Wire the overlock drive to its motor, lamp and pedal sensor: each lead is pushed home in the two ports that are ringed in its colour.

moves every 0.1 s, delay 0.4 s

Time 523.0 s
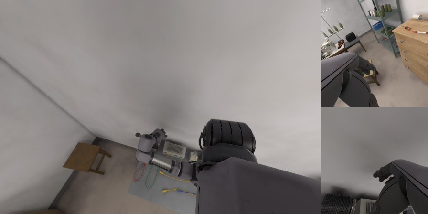C552 R491688324493600505563500578096t515488623i526605624m505606625r484606622l460602603e548656263 L369691158485599504537502593096t515512623i526395624m505394625r484394622l460398603e468645173 E426553

hold
B499501497
B497503491
B494506481
B491510471
B489513462
B486516453
B484519445
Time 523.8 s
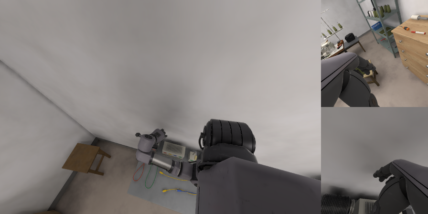C552 R491688324493600505563500578096t515488623i526605624m505606625r484606622l460602603e547656263 L369691159485599504537502593096t515512623i526395624m505394625r484394622l460398603e468645173 E426553

B482521439
B480524431
B479526427
B478527424
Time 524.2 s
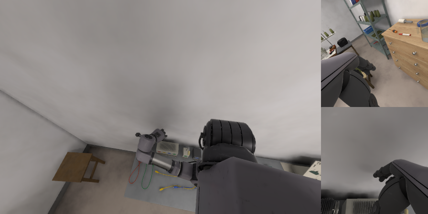C552 R491688324493600505563500578096t515488623i526605624m505606625r484606622l460602603e547656264 L369691159485599504537502593096t515512623i526395624m505394625r484394622l460398603e468645173 E426553

B477528420
B476529416
B476529418
B476529417
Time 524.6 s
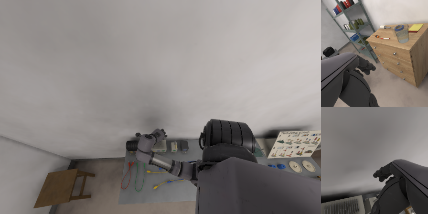C552 R491688324493600505563500578096t515488623i526605624m505606625r484606622l460602603e546656265 L370691159485599504537502593096t515512623i526395624m505394625r484394622l460398603e469645173 E426553

B477529419
B478527422
B479526426
B480524430
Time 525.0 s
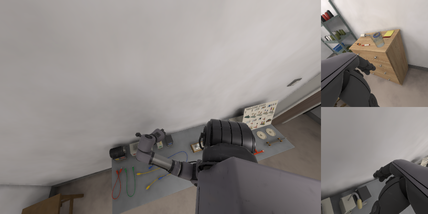C552 R491688324493600505563500578096t515488623i526605624m505606625r484606622l460602603e546656265 L369691159485599504537502593096t515512623i526395624m505394625r484394622l460398603e469645173 E426553

B481523436
B483520443
B486517451
B488514459
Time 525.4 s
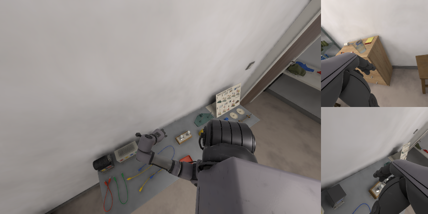C552 R491688324493600505563500578096t515488623i526605624m505606625r484606622l460602603e546656265 L370691159485599504537502593096t515512623i526395624m505394625r484394622l460398603e469645173 E426553

B490510468
B493507477
B496504487
hold
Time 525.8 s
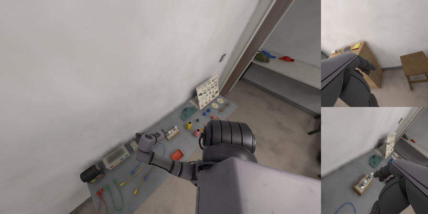C552 R491688324493600505563500578096t515488623i526605624m505606625r484606622l460602603e547656264 L370691159485599504537502593096t515512623i526395624m505394625r484394622l460398603e468645173 E426553

hold
hold
hold
hold
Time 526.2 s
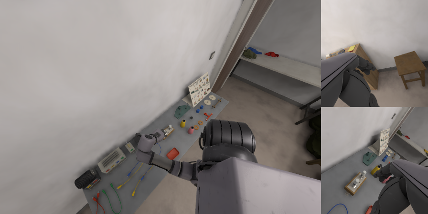C552 R491688323493600505563500578096t515488623i526605624m505606625r484606622l460602603e548656263 L369691158485599504537502593096t515512623i526395624m505394625r484394622l460398603e468645173 E426553

E504501
E522504
E550508
E584514
E614519
E638523
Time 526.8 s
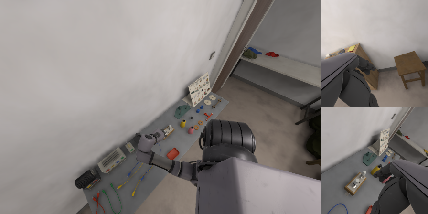C553 R491688324493600505563500578096t515488623i526605624m505606625r484606622l460602603e548656263 L369691159485599504538502593096t515512623i526395624m505394625r484394622l460398603e468645173 E426553

E651525
E655526
E647525
E628522
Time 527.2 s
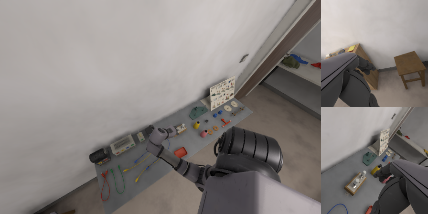C555 R518687323495600507583500556096t515488623i526605624m505606625r484606622l460602603e555655248 L354690200486599508563502578096t515512623i526395624m505394625r484394622l460398603e453644185 E443555

E599517
E564511
hold
hold
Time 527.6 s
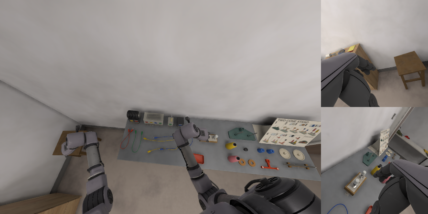C561 R568685295500600509600500496096t515488623i526605624m505606625r484606622l460602603e553653212 L363688294494599515597502525096t515512623i526395624m505394625r484394622l460398603e434643223 E479562

hold
hold
hold
hold
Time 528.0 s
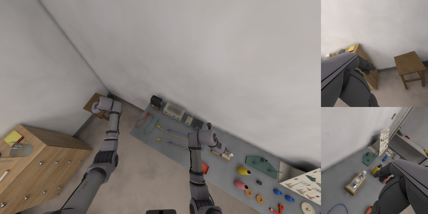C565 R585684268503600508593500462096t515488623i526605624m505606625r484606622l460602603e543652196 L392687337499599516600502491096t515512623i526395624m505394625r484394622l460398603e434642247 E499565

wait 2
Rr501487501l501497502
Rr503461494l505476506
Rr505439468l512445493
Rr504448450l512439465
Rr501474452l507462452
hold
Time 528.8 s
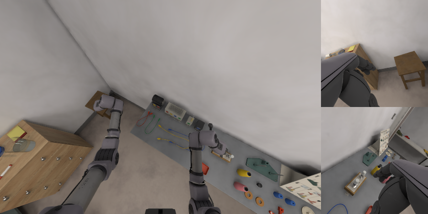C565 R585684267503600508592500461096t515488623i526605624m505606625r484604622l460602603e542652195 L393687339500599516599502489096t515512623i526395624m505394625r484394622l460398603e435642248 E500565

Rl500500487
Rr500500497l500500496
Rl500500498 B504505506
B511516519
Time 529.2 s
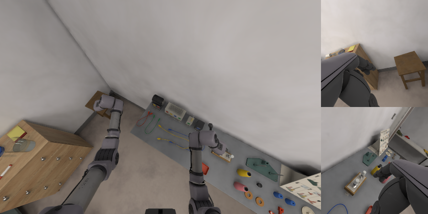C565 R585684267503600508592500461096t515488623i526605624m505606625r489540576l474536576e542652195 L393687339500599516599502489096t515512623i526395624m505394625r484394622l460398603e435642248 E500565

B519529533
B525539543
B527543547
B525538542
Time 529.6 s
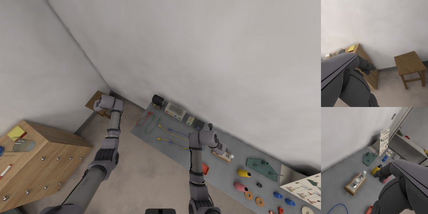C565 R586684267504600508592500461096t515488623i526605624m505606625r489540566l473537561e542652196 L394687339500599516599502489096t515512623i526395624m505394625r484394622l460398603e434641248 E500565

B517526529
B508512514
hold
hold
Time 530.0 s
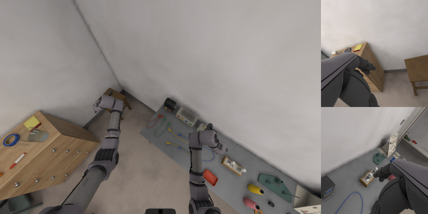C565 R585684267503600508592500461096t515488623i526605624m505606625r489540566l473537560e542652195 L393687339499599516599502489096t515512623i526395624m505394625r484394622l460398603e435642248 E500565

hold
hold
hold
hold
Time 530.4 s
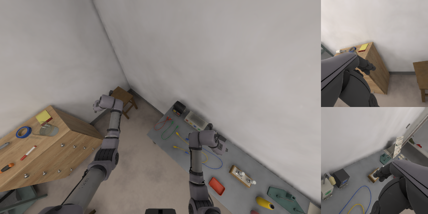C565 R585684267504600508592500461096t515488623i526605624m505606625r489540566l473537560e542652196 L393687339500599516599502489096t515512623i526395624m505394625r484394622l460398603e435642248 E500565

R500503500 L500503500
R500509500e500509500 L500509500e500509500
R500515500e500517500 L500515500e500517500
R500521500e500522500 L500521500e500522500
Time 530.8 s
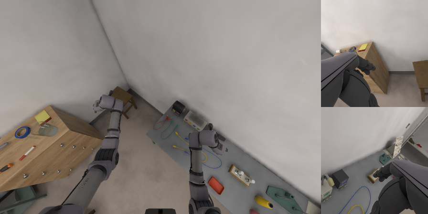C565 R585684267503600508592500461096t515488623i526605624m505606625r489540566l473537560e542652195 L394687339500599516599502489096t515512623i526395624m505394625r484394622l460398603e435642248 E500565

R500525500e500521499 L500525500e500521500
R500526500e500521499 L500526500e500521500
R500523499e500521499 L500523499e500521500
R500520500e500520500 L500520500e500521500
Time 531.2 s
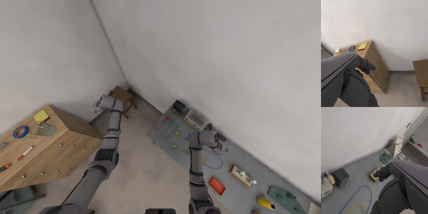C565 R585684267503600508592500461096t515488623i526605624m505606625r489540566l473537560e542651195 L394687339500599516599502489096t515512623i526395624m505394625r484394622l460398603e435640248 E500565

R500520500e500521500 L500520500e500521500
R500521500e500521501 L500521500e500521500
R500520500e500521500 L500520500e500521500
R500520500e500521500 L500520500e500521500
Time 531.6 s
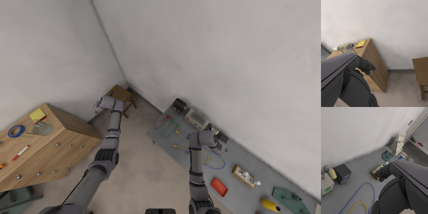C565 R585686267503600508592500461096t515488623i526605624m505606625r489540566l473537560e542651195 L393688339500599516599502489096t515512623i526395624m505394625r484394622l460398603e435640248 E500565

R500521500e500521500 L500521500e500521500
R500521500e500521500 L500521500e500521500
R500521500e500521500 L500521500e500521500
R500520500e500521500 L500520500e500521500
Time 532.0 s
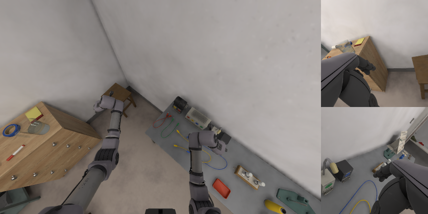C565 R585685267503600508592500461096t515488623i526605624m505606625r489540566l473537560e542651195 L393688339500599516599502489096t515512623i526395624m505394625r484394622l460398603e435640248 E500565

R500518500e499521501 L500518500e500521500
R500512500e499519502 L500512500e500519500
hold
hold
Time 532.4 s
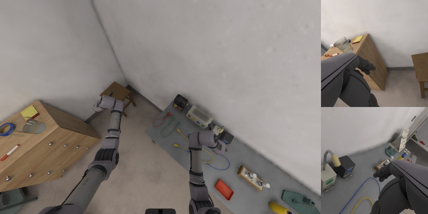C565 R585685267503600508592500461096t515488623i526605624m505606625r489540566l473537560e542651195 L393689339500599516599502489096t515512623i526395624m505394625r484394622l460398603e435640248 E500565

hold
R500502500
hold
Rt500501500i500499500m500499500 L500501499
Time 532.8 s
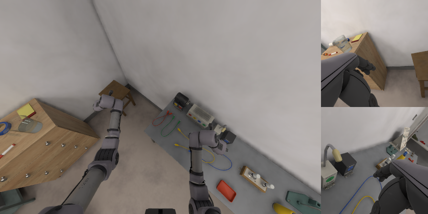C565 R585683267503600508592500461096t515488623i526605624m505606625r489540566l473537560e542652196 L393686339500599516599502489096t515512623i526395624m505394625r484394622l460398603e435642248 E500565

R499502502500496501500t500504501i500496501m500495500 L502499492503502498500
R498504505500491502500t500508501i499492501m500492500 L504497482507504495500
R495507508500484504500t500510501i499490501m500490500 L508497467512507492500
R494509511501478505500t500511500i499489500m500489500 L512496458515509491500
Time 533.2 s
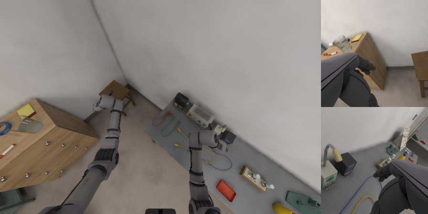C565 R585684267503600508592500461096t515488623i526605624m505606625r489540566l473537560e542652195 L393687339500599516599502489096t515512623i526395624m505394625r484394622l460398603e435642248 E500565

R493510513501474506500t500511500i499490500m500489500 L518496452516511489500
R492511514502472506500t500511500i499490500m500489500 L523496451516512488500
R490512514503471506500t500511500i499490500m500489500 L527492453515513488500
R488512512504471505500t500511500i499489500m500489500 L529487456514512489500
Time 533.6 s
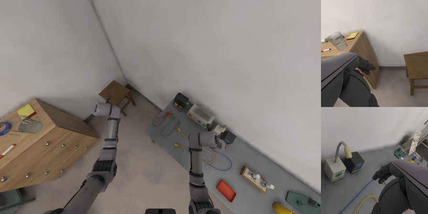C565 R584686270498600508597504477084t515497624i525595626m505597625r489540566l473537560e542652194 L396685330509596528598496482096t515512623i526395624m505394625r484394622l460398603e432647235 E500565

R487512510505471505500t500512500i499489500m500488500 L530481460512511489500
R486512508506471504500t500510500i499489500m500488500 L529476464510510490500
R485513507508472503500t500510500i499494500m500495500 L527475469509510491500
R484515505509472502500t500502500i499494500m500495500 L524476473507509491500
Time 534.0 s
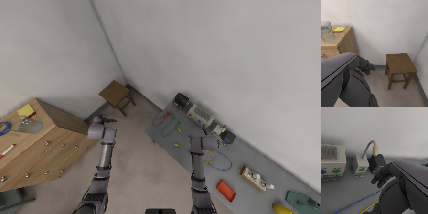C565 R580691276486599507598513518058t515510624i524583626m505583625r489540566l473537560e544651189 L407682310530584545592487463096t515512623i526395624m505394625r484394622l460398603e426652203 E500565

R485521503511472501500t500502500m500497500 L519481479505506493500
R486527502513474500500m500498500l500500499 L512487487504504496500
R489533500514477499500t501511498i500494498m500495498r500500498l500500498 L507494494
R490536498514480499500t500502500i500500499m500499500r500500501l500500499 L501498498501501499500
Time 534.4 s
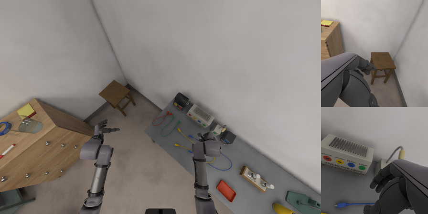C565 R573696279478597508581514557034t515523624i523571626m505572625r489540566l473537560e547650182 L420671296548572550583481448096t515512623i526395624m505394625r484394622l460398603e422647179 E500565

R493530497511485499500t500501500i500501500r500500501 L500500500
R496521497508491499500t499497501r500500501l500500501
R498512499504496500500
hold
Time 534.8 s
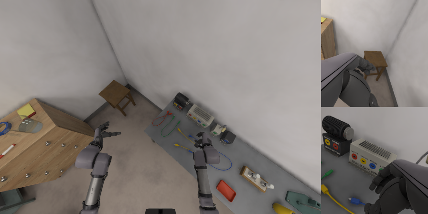C565 R567708280474595517555500584024t516527624i522566625m505567624r489540565l473537559e552648174 L424666291554567551580479443096t515512623i526395624m505394625r484394622l460398603e421643171 E500565

hold
R501500500500500500500
hold
R499505504
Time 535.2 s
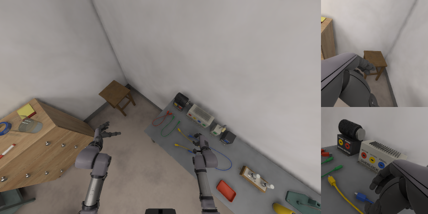C565 R566716280473594523544491589028t515525624i522568625m505568625r489540566l473537559e554647172 L424666291554567551580479443096t515512623i526395624m505394625r484394622l460398603e420643170 E500565

R497510509
R495516516
R495520520
R496522516
